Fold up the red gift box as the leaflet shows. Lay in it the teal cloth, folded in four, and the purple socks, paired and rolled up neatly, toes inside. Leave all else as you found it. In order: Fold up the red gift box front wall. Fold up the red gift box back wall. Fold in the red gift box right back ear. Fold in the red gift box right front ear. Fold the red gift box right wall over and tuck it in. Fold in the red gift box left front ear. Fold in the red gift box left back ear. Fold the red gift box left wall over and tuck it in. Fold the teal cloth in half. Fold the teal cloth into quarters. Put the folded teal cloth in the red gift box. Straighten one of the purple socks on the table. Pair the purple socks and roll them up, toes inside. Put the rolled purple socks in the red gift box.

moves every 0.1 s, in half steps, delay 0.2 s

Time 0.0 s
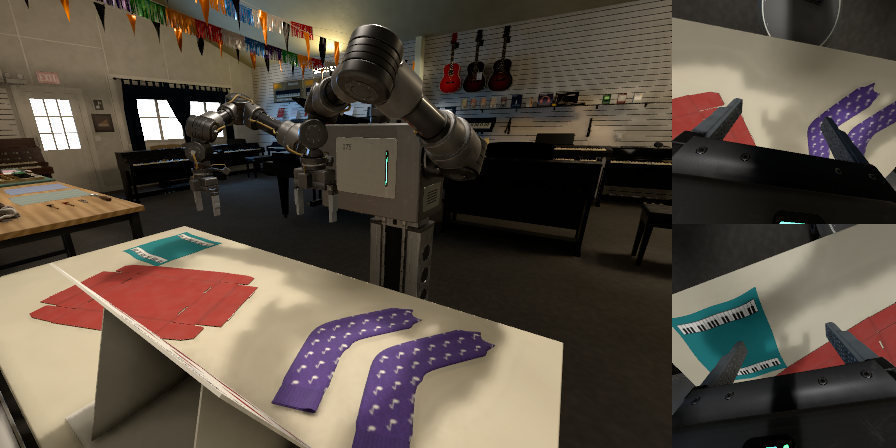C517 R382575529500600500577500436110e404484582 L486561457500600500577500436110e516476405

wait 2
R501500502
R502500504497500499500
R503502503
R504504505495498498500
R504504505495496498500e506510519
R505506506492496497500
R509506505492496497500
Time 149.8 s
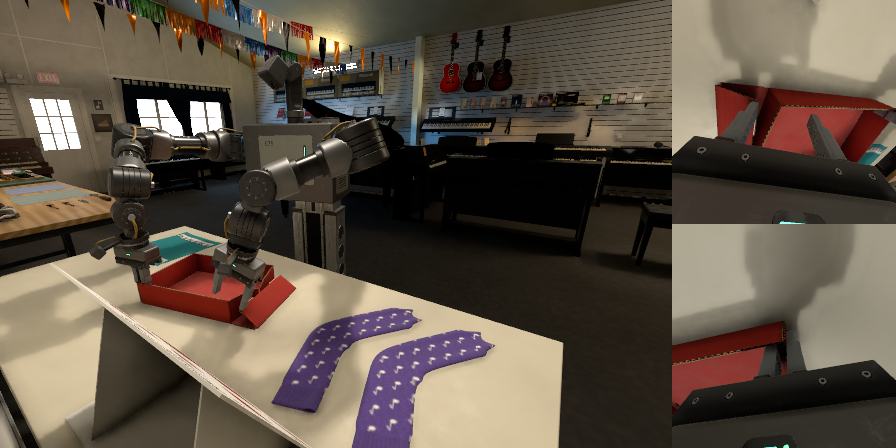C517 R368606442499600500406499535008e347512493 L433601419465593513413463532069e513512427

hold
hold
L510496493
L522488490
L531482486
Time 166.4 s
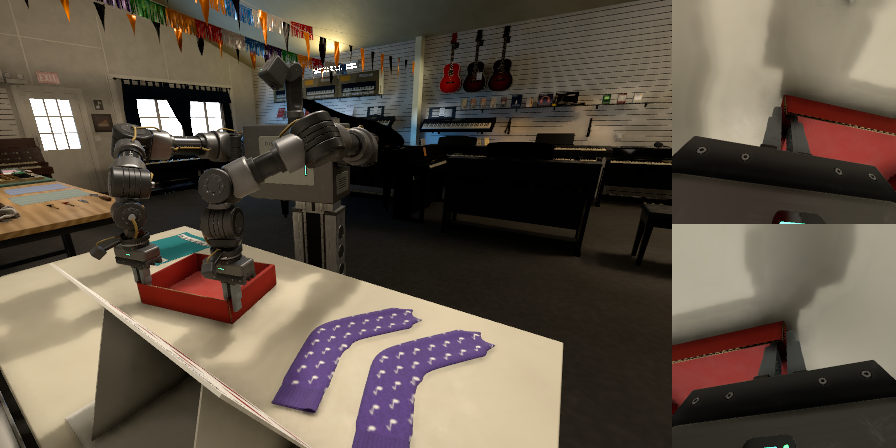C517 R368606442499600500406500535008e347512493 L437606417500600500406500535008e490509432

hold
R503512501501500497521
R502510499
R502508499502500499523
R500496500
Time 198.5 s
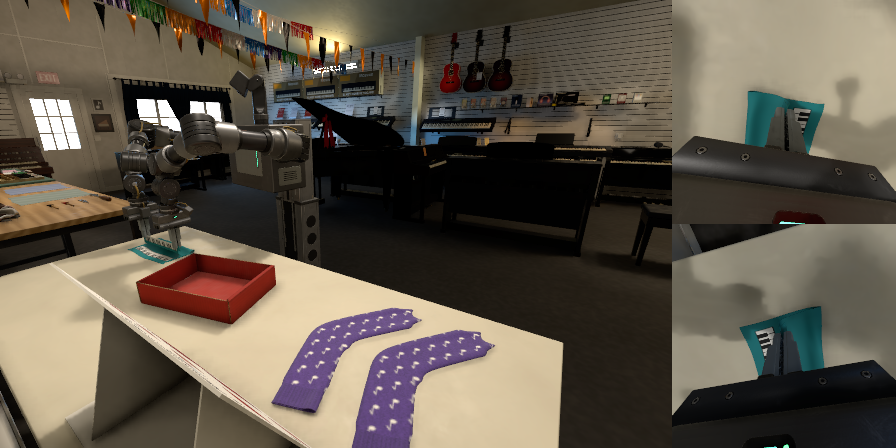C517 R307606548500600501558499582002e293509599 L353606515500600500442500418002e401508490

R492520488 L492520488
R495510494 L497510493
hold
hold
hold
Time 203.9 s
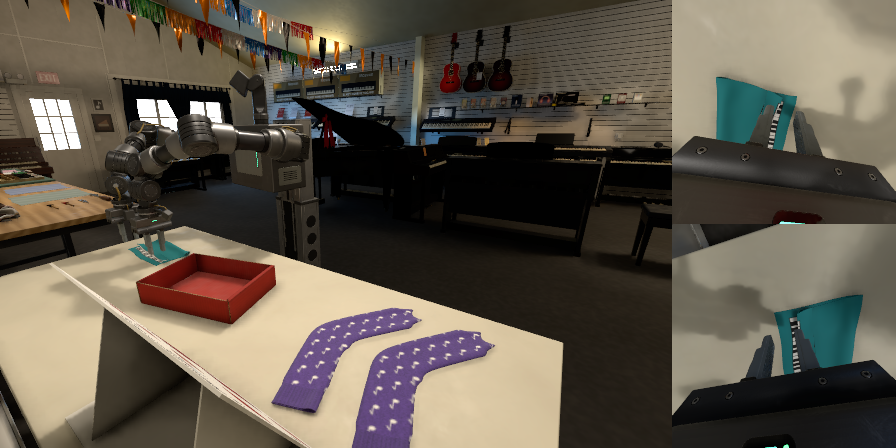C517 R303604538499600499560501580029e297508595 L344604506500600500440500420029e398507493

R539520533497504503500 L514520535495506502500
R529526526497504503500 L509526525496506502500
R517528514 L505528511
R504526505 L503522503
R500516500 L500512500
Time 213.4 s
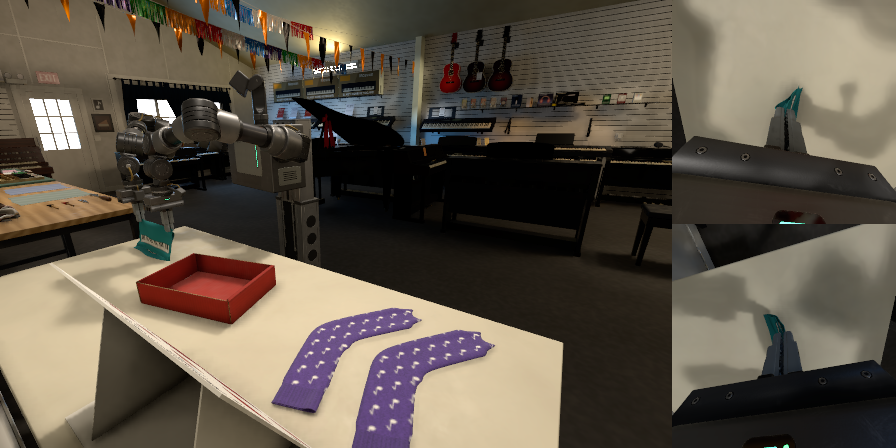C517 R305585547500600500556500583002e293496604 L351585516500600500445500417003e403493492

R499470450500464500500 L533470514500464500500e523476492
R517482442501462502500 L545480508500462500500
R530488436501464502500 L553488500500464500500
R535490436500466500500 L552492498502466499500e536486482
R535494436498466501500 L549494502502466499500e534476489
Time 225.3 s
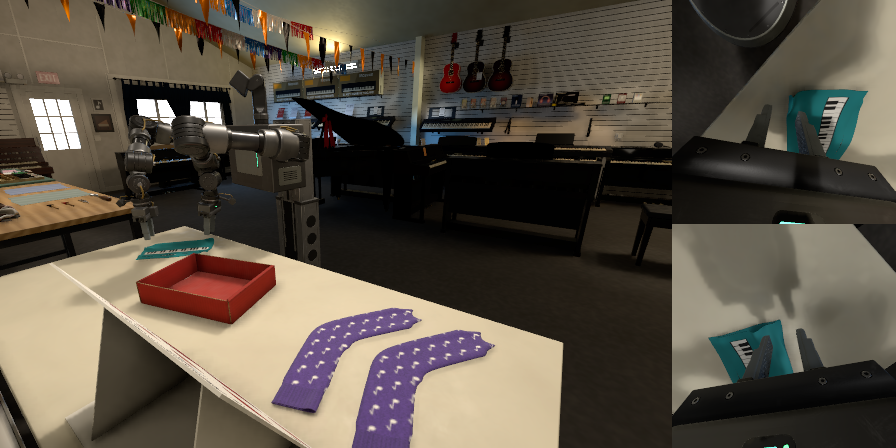C517 R314603544500600500480500598034e298502595 L369603556484599499492497400034e388505504

R501488493 L501488493499504503500
hold
R502498499
hold
hold
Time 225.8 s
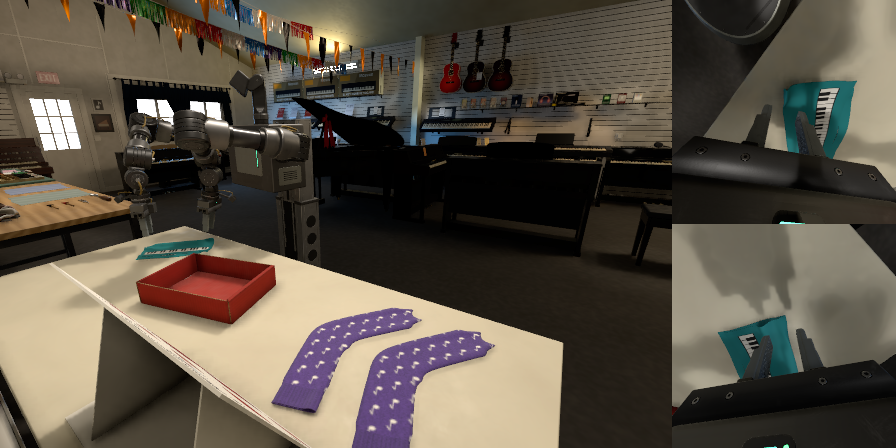C517 R314600543500600500480500598034e299500594 L369600554481598499489496401034e390503502

R500500500
R501500502500504500503 L503500497499504498503
R501500502498512501500 L503498488499510498500
R506500504497522499500 L504498479499518498500
R509500505497530499500 L504496470501524497500
R511500506497536497500 L505498463501528497500
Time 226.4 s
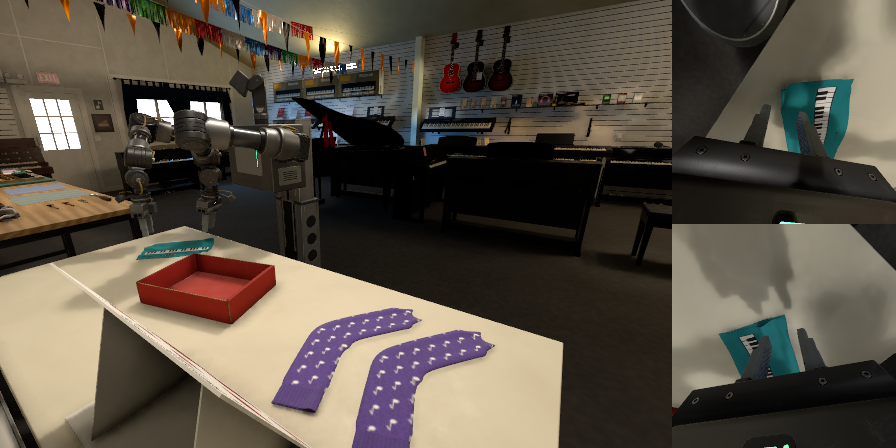C517 R314600543500600499488501599037e298501595 L369599552482598499482496402037e392503499

R513498505497538497500 L502498460501532497500
R515498504497538497500 L501498462501532497500
R515500504497538497500 L497498464498532496503e533496472
R516500506497540499503 L494500468498530496500e526496480
R518500505497540499500 L490500469500532496500e526496480
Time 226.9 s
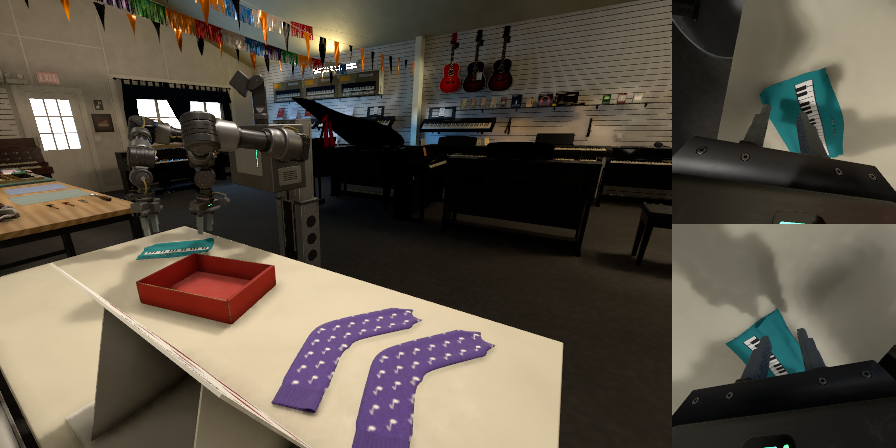C517 R318600544501600496521504598037e295503598 L370599542485599504457497410037e402504489

R520500504497538497500 L487498471501532497500
R520500504497538497500e495506504 L484498470499532498500
R520500504496538495500e497504503 L480502474498530496500
R522502505496538495500 L478504475498530496500
R524504505498538495500 L475504474498530496500
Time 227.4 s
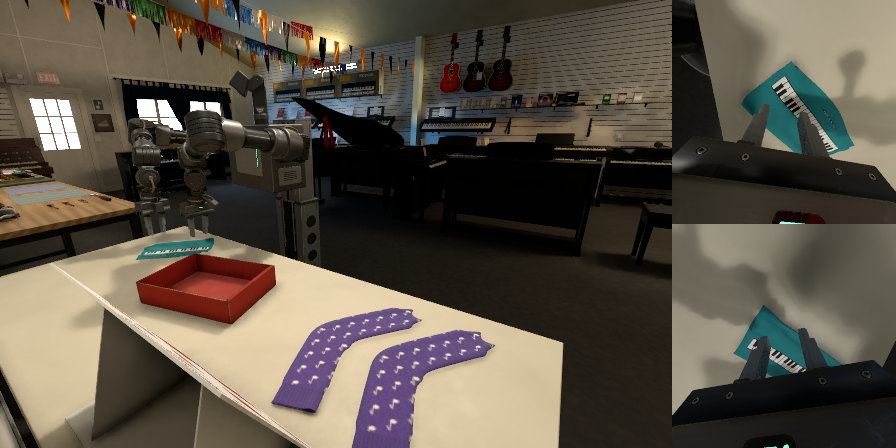C517 R323600545501600492553506585040e294505599 L366599535490599508433499426040e407503486

R526506504498538495500 L475506474499532498500
R529508502498538495500 L473508475497532499500
R531508501495538494500 L471510476497532499500
R531508501495538494500 L470512476497530497500
R532510503496538495500 L470514476498530496500
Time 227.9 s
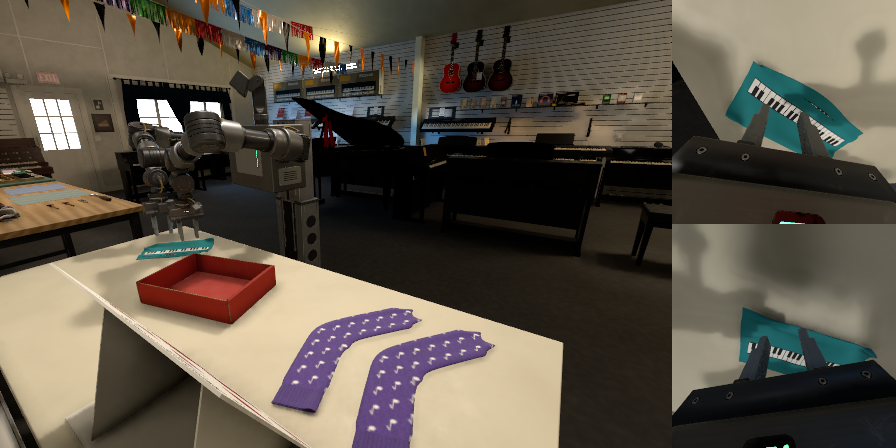C517 R330601546503599488578505562040e294509599 L359601528494599509415500447040e405504487

R536514501498538495500 L467516475498532496500
R538516501498538495500 L465518476497532499500
R539520500498536495500e513516481 L464524483496530500500
R537528499499534494500 L465532492496526502500
R529534500500526496500 L476534495496518502500e474518520
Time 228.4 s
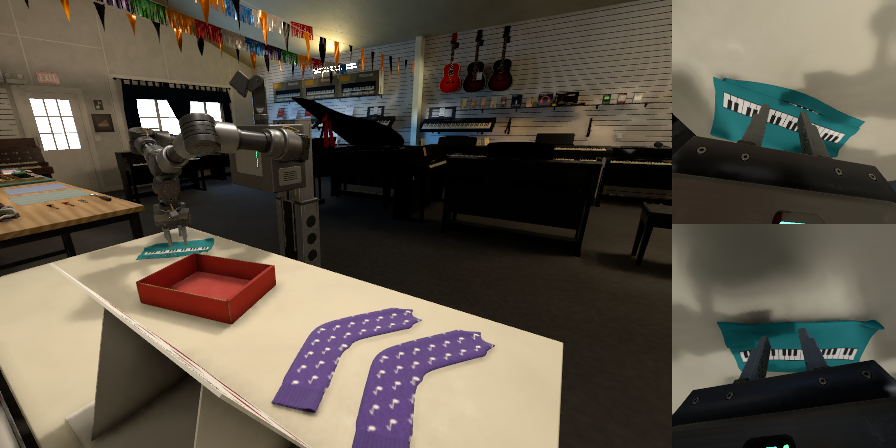C517 R338605546503599484595503532040e295514595 L351605522499600508404501472040e399506492

R515532500501514497500 L488530497498508501500e485514511
R504524500500506500500 L497522499
R500512500
R500502500500500500497
hold
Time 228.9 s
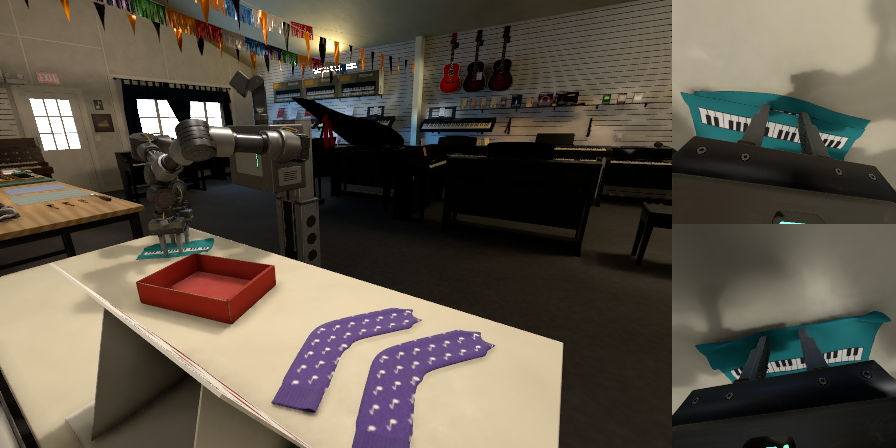C517 R342612546503599484598501520040e297519593 L347612522499600507402501480040e395510495

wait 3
R500502500 L500502500
R500504500500500500503 L500504500
R500506500 L500506500
R502504499 L500506500
R502504499 L500506500
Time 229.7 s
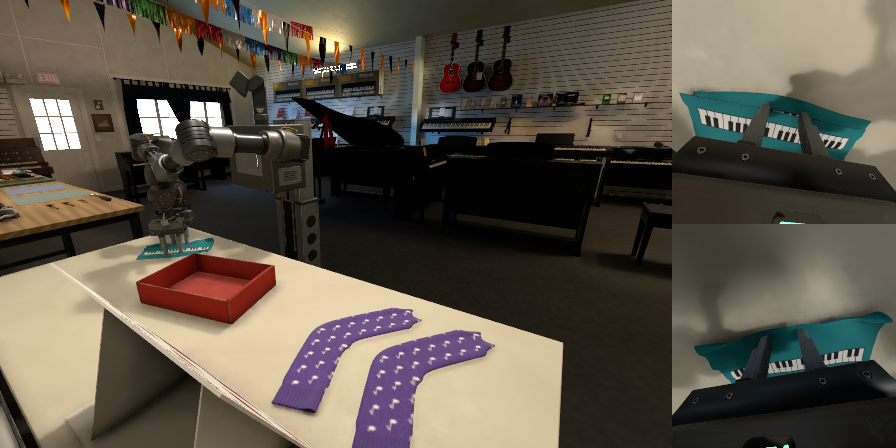C517 R342612546503599485598500520037e297520593 L347612522499600506402501480040e395510495

R502504499500500500497 L500506500
R500506500
hold
R499506498500500500497 L500506500500500500495
hold
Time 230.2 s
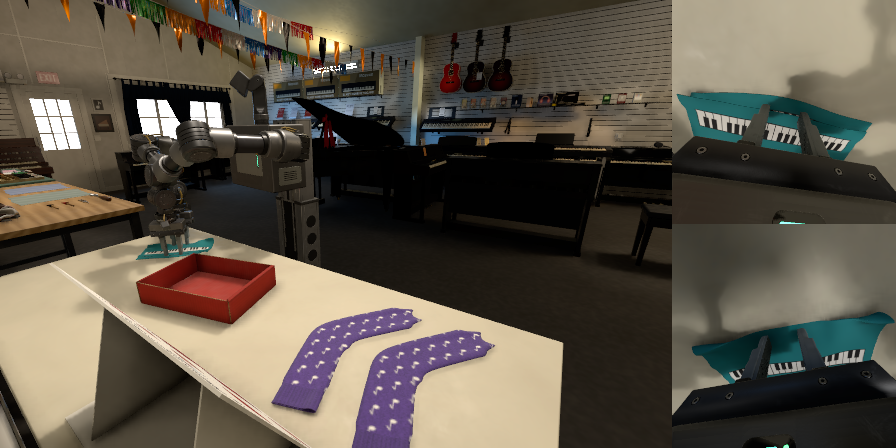C517 R342613546503599484598500520037e298520592 L347613522499600506402500480040e395511495

L500506500500500500495
hold
R498504501500500500495 L500506500500500500494
hold
hold
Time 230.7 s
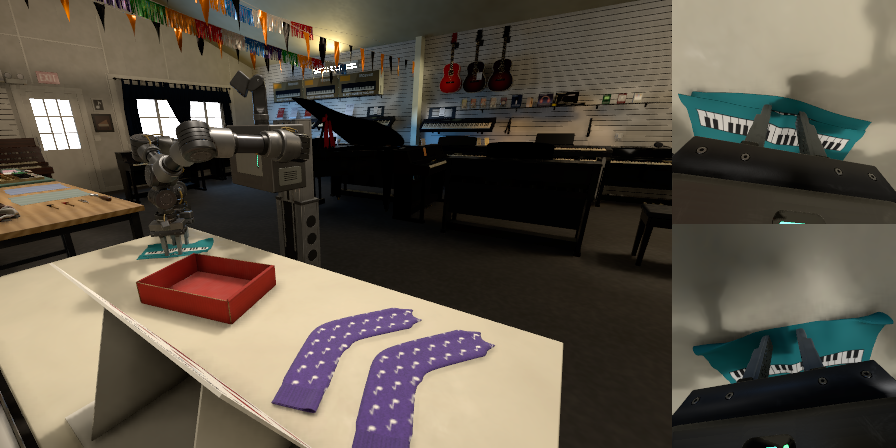C517 R342613546503599485598500520030e298520592 L347613522499600506402500480030e395511495

R499506498 L500504500
R499506498500500500495 L500504500502500499495
hold
R498506501 L499506498
hold
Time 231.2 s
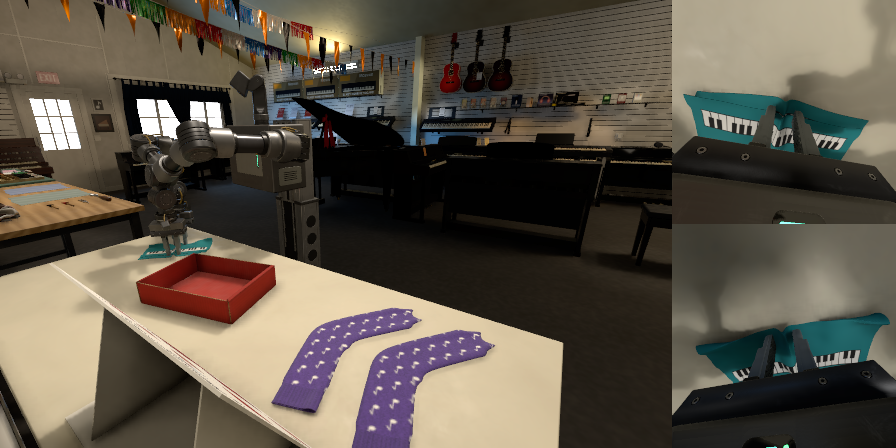C517 R342613546503599484598500520025e298520592 L347613522499600507402500480025e395511495

R498504501500500500494 L500506500500500500495
hold
R500506500
hold
R500506500500500500495 L500506500500500500495
hold
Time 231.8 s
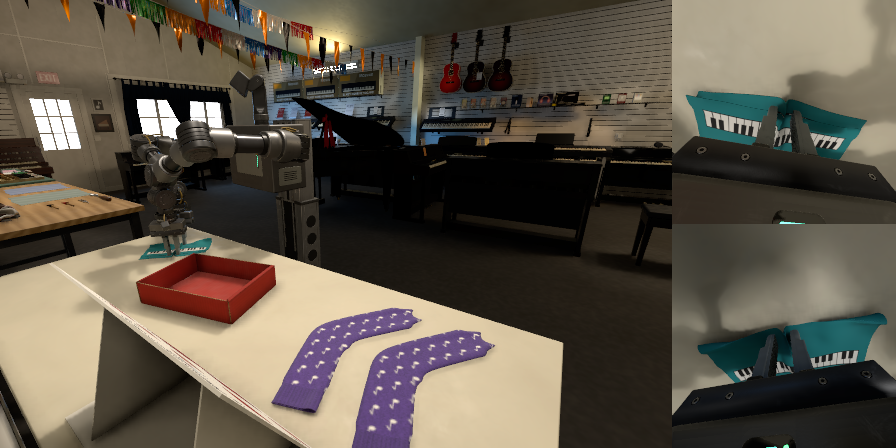C517 R342613546503599484598500520019e298520592 L347613522499600507402500480020e395511495

hold
R498506501
R498506501502500499495 L499506498500500500495
hold
R500506500500500500500
hold
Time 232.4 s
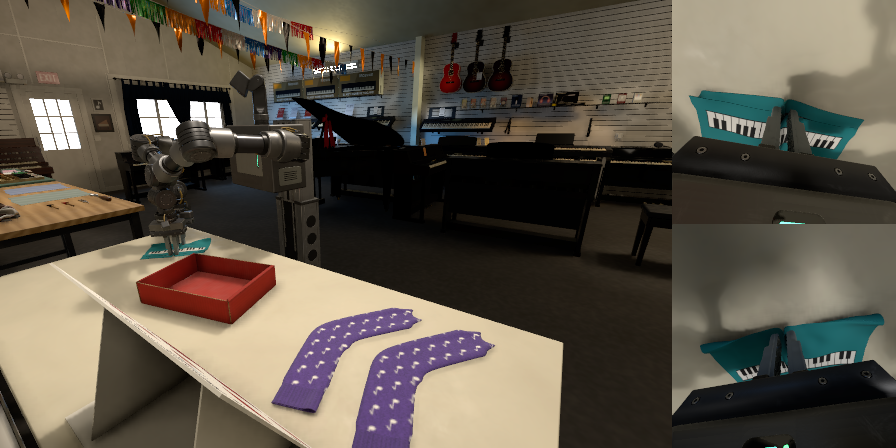C517 R342613546503599485598500520010e298520592 L347613522499600506402500480011e395511495

R500506500500500500497 L499506498500500500497
L499506498500500500497
hold
hold
R498506501500500500495
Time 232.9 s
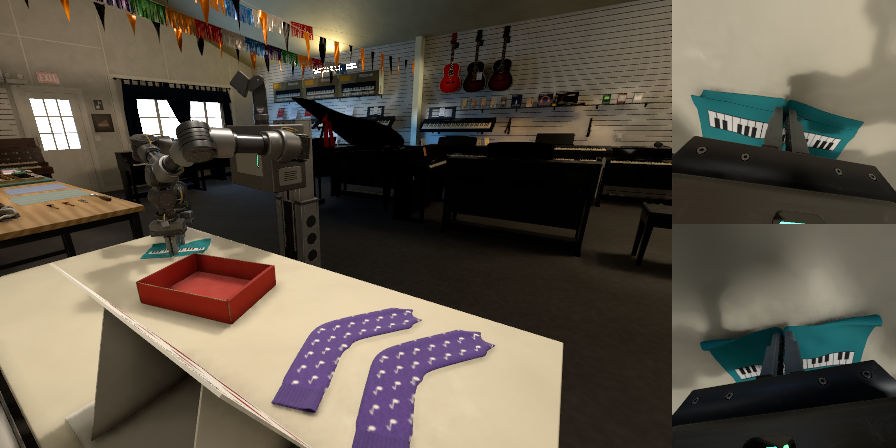C517 R343613546503599484598501520004e298521592 L347613522499600506402500480006e395511495

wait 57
L499502498
hold
hold
hold
L500500500
hold
hold
hold
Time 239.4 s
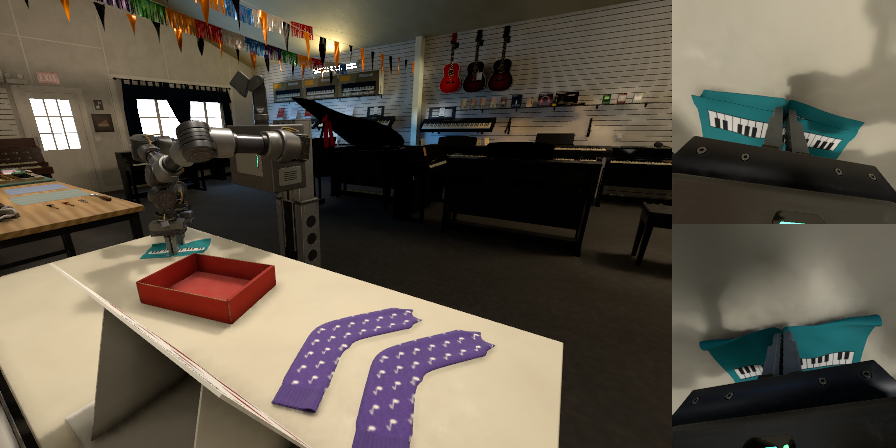C517 R343613546503599484598501520002e298521592 L347613522499600506402500480006e395511495

L499502498500500500504
hold
L499502498500500500495
hold
hold
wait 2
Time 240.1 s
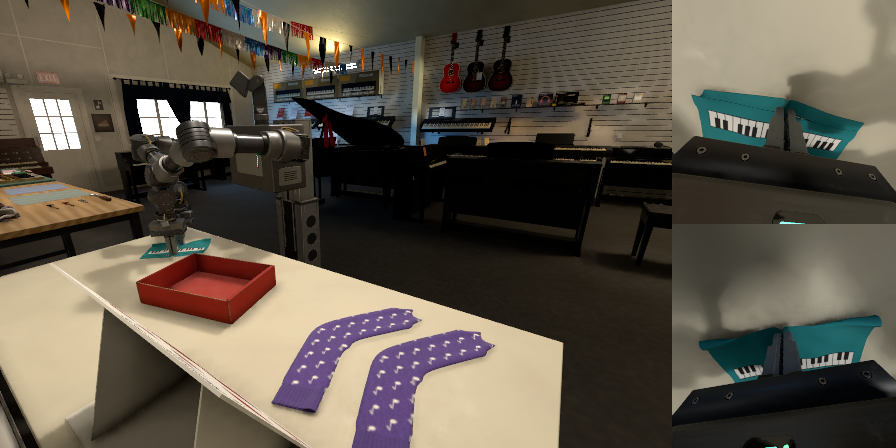C517 R343613546503599484598501520002e298521592 L347613522499600506402500480003e395511494

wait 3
R498492501502502499500 L500490500
R498476501 L500476500
R498454501 L500458500
R499442503 L501444502
R500434500 L500434500
R497436499503498501500 L500434500
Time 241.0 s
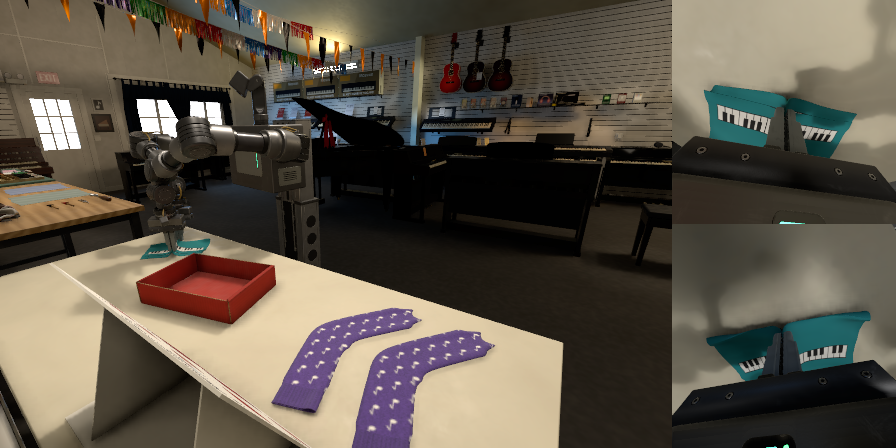C517 R342605546503599484598500520002e297515593 L347605522498600506402500480003e397506494

R494436496 L497436497503498501500
R492436493502496504500e505442506 L495438494501496502500
R489436490502494504500e512436503 L494438492502494504500e518456501
R488438488502492505500e518422505 L493438490502494504500
R482442484502492505500e520432504 L489440485501492506500
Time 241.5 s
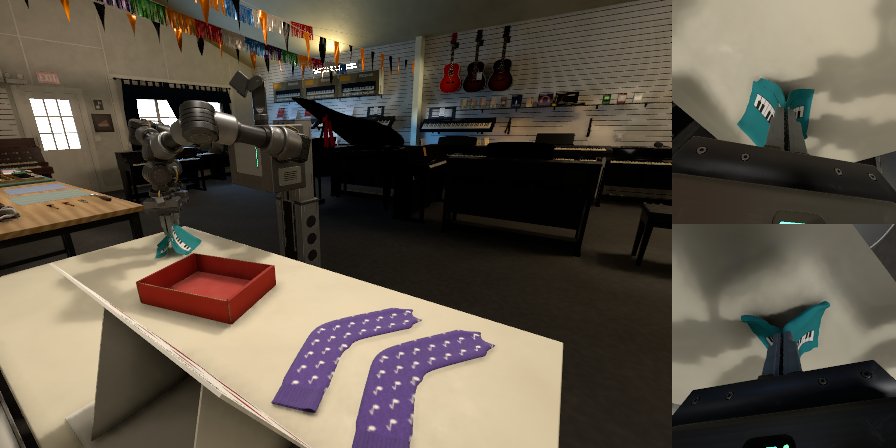C517 R341588544501599486597502522002e298501595 L346589521497600507403498478003e401495494

R477446478501490506500 L483446481501490506500
R469452470501488506500 L477452473501488508500
R463458466500488509500 L473458469500488509500
R459464464500488509500 L471464465500488509500
R459468462498486510500 L469468466500486509500
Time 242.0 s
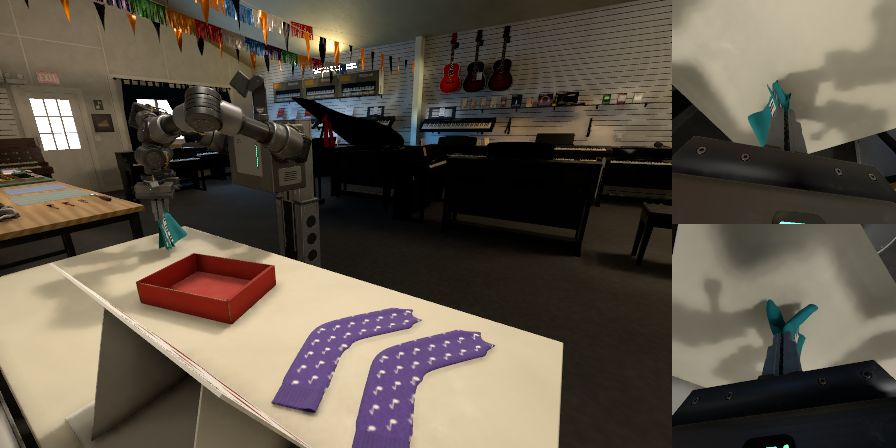C517 R334575538497599486595507531002e303488595 L342576515490599507405493469003e405487493

R457474458498486510500 L468472464498486510500
R454476457498486510500 L465476461498486510500
R454480457498486510500e522484486 L465482461498486510500
R453484455498486510500 L465486461498486510500
R455488454499486512500 L465486461498486510500
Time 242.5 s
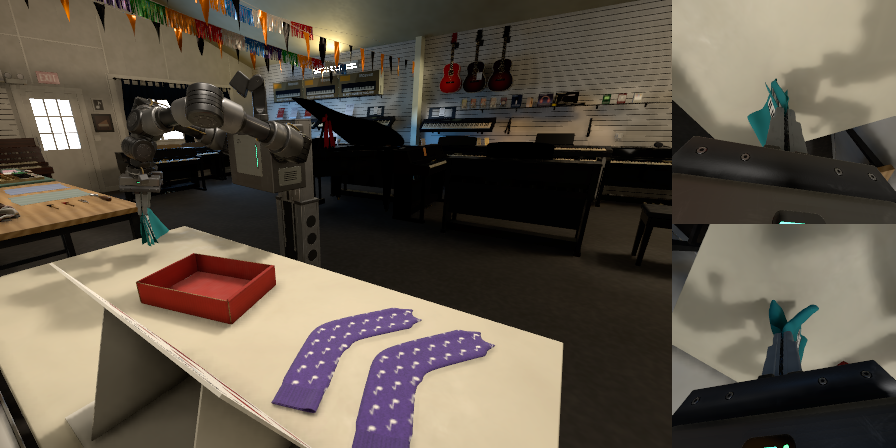C517 R323568528491598485590514542002e307484593 L333569506482598505410485458003e406486493

R453488455498488510500 L464488459498488510500
R453490453496488511500 L461490458496488511500
R453492455496488511500 L462492460495488509500
R457494458496488511500 L466494463497488508500e487502510
R461496463497490508500 L470496468497490508500
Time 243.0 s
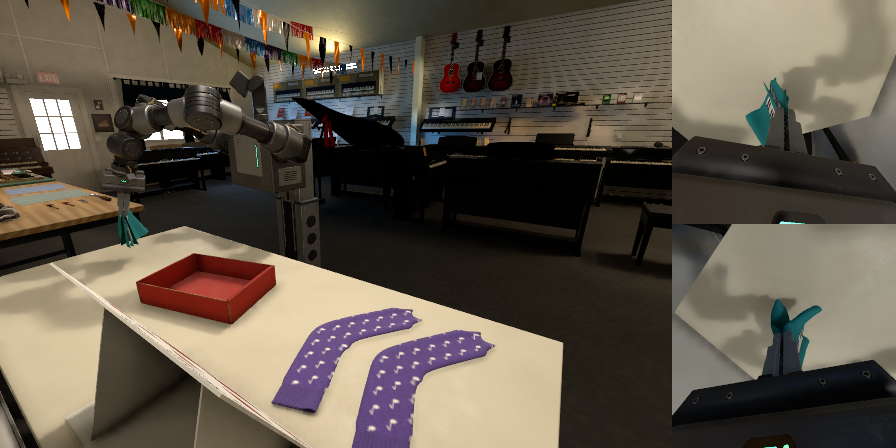C517 R311566516485597482583522552002e312484588 L324566496473596500417477449003e404488494

R471498469498492505500 L475496474497492508500
R479498477498496505500 L482498480498494505500
R488500488 L491500489499496503500
hold
R499500503500498500500
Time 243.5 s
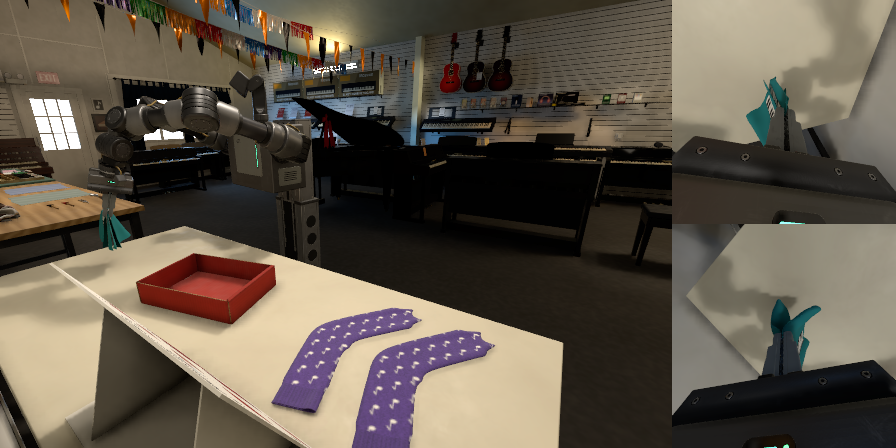C517 R304565509481596479578527556002e316486584 L318566489469595497422473444003e401489496

hold
hold
hold
hold
hold
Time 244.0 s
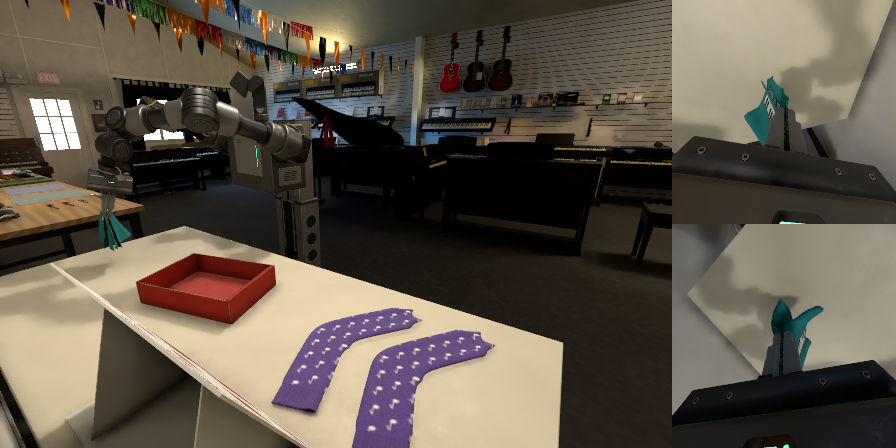C517 R304565509482596479578527556002e315486584 L318566490469595497422473444003e401489496

hold
hold
hold
hold
R518498510499500498500 L516496510501500497500
R537498523501500497500 L532494523503498497500
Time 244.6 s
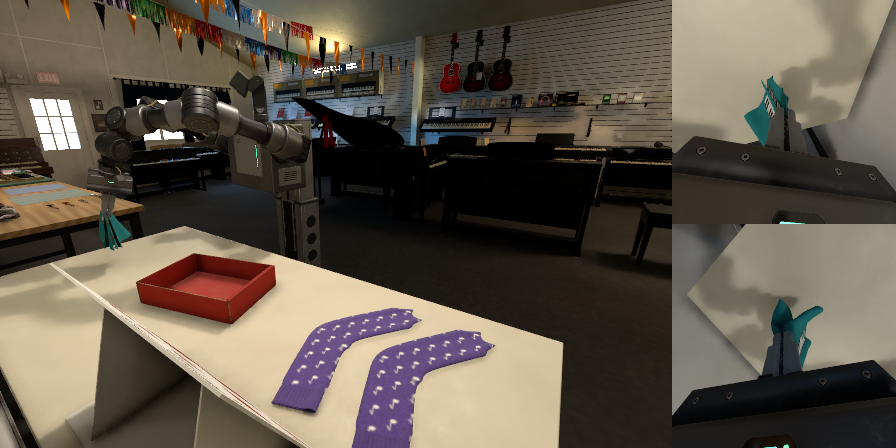C517 R304565509482596479578527556002e315486584 L318566490469595497422473444003e401489496

R555498539504502494500 L552494538506500493500
R568498548507502490500 L566498549507500492500
R573500555508500490500 L573500555507500490500
R574502557508500490500 L574500557508500490500e537484481
R574502557508500490500 L572500557508502490500e535484484
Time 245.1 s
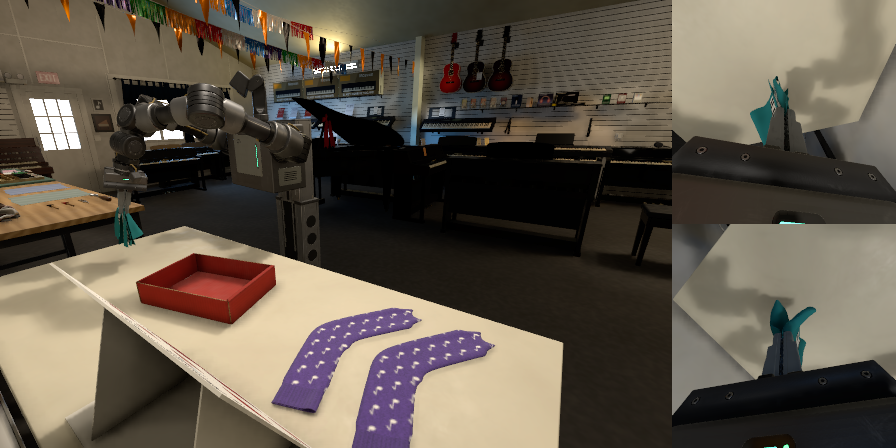C517 R317565519487597482580521556002e312484589 L331565499474597500421479443003e410486491

R573500555506500489500e496480515 L571502556508502490500
R574500557508500490500e502472514 L574502557508500490500
R576502556508500490500e503478512 L574502557508500488500
R576502556508500490500e499492507 L573502555508500488500
R573502555508500488500e495500504 L571502556508502490500
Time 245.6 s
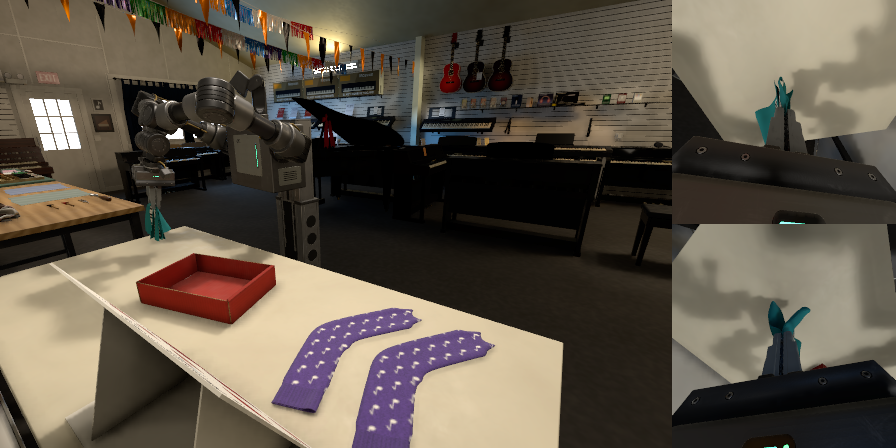C517 R336565533495599488581511557002e311479593 L350565513482598507419489442003e418483486

R568502553508500488500e496500502 L567500551507500490500
R562502544507502490500 L560500545507500490500
R549502535506502493500 L547500536506500493500
R536502526504500494500 L534502526504500494500
R519502513 L518502516
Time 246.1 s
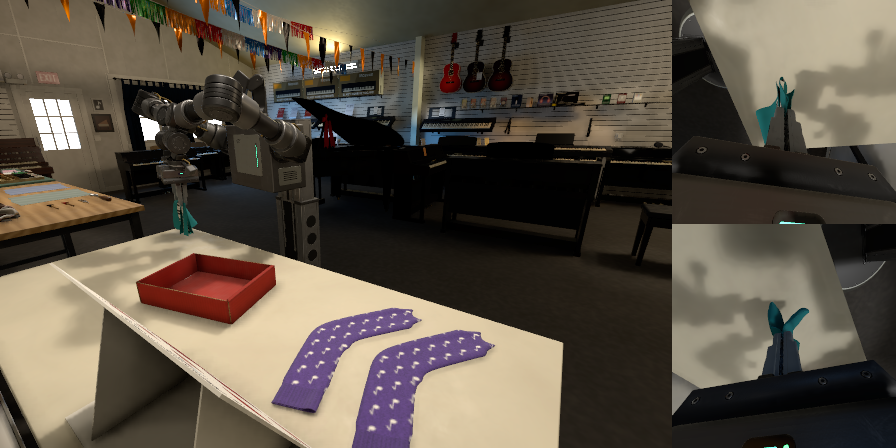C517 R352566545502600493583502556002e310479593 L365566525490599512418498442003e423482484

hold
L499500503502500499500
R500498500
hold
hold
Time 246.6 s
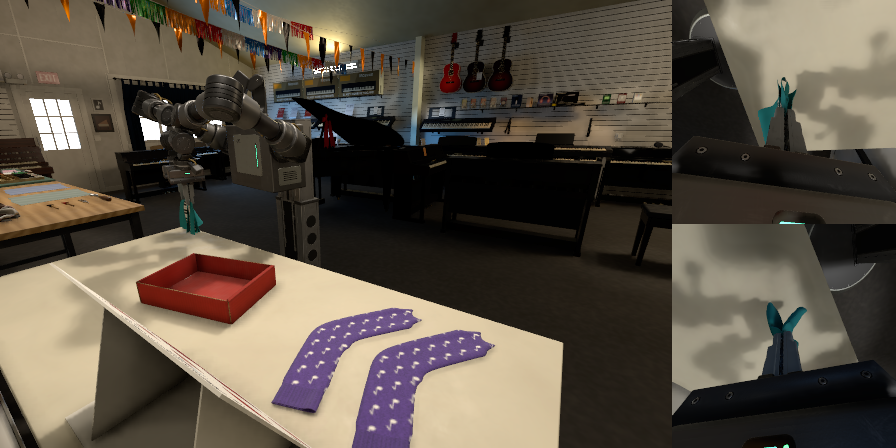C517 R354566546504600494582500557002e310479593 L368566527491599513418500442003e423482484

hold
hold
B502500506
B504500517
B508500532
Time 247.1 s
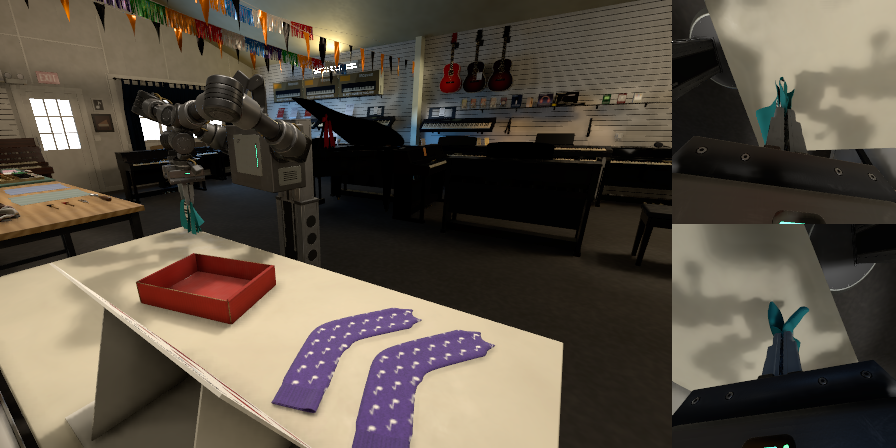C517 R354566546504600494582500557002e310479592 L368566527491599513418500442003e424482484

R503502497 L503500497 B511500545
L505500496 B514501558
B516501567
B519501574
R502498499 L502500499 B520501578
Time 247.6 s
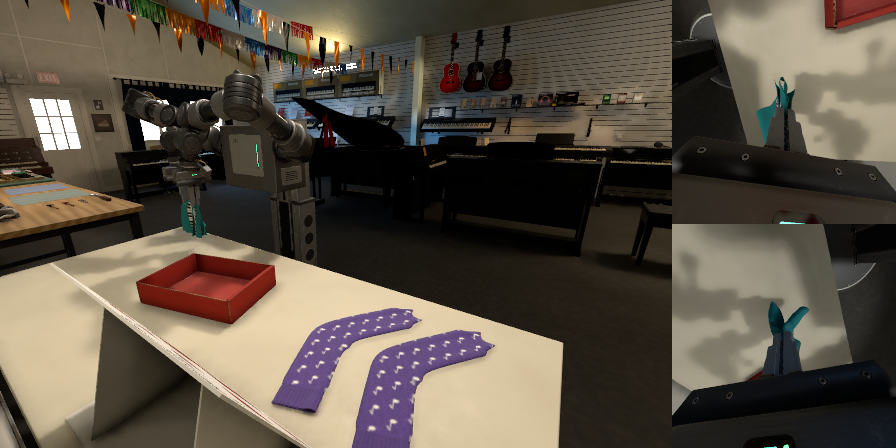C517 R364566530505600495571500570002e313479568 L381566513489599511429500429003e443482480

B520501580
B519502580
B519501576
B517501570
B516501561
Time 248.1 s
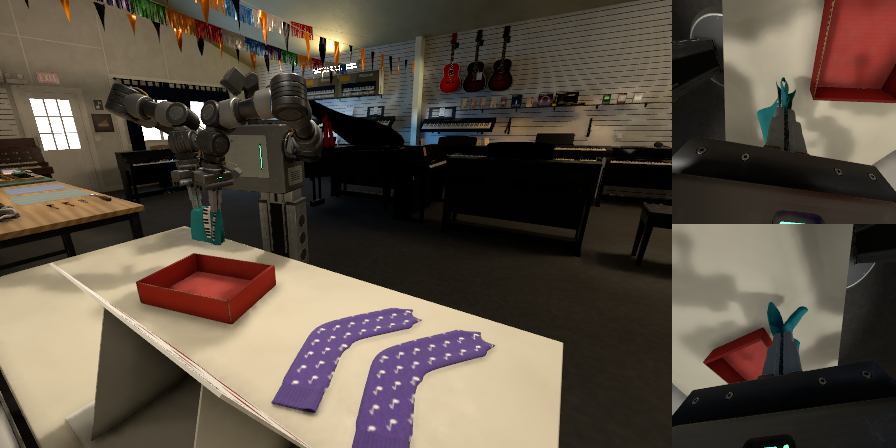C517 R386566508506600496549500587002e326479531 L406566496486599508451500413003e475482482

B513501552
B510501538
L496498502 B506500525
R497500503
hold
